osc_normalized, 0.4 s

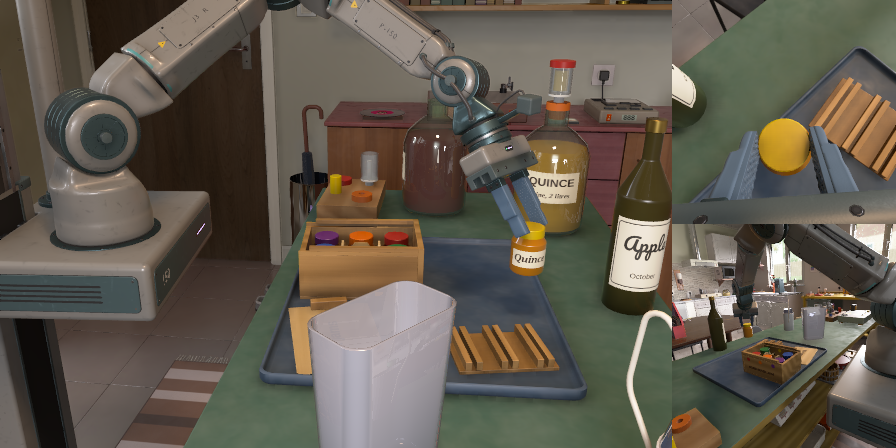R 695 -59 153, 43 -38 -82, -67 -74 0, 39. Camera 478 -916 466, -6 94 -35, 100 6 -1

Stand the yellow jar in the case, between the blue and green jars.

[-0.459, 0.159, 0.154, 0.003, 0.000, -0.407, 0.47]
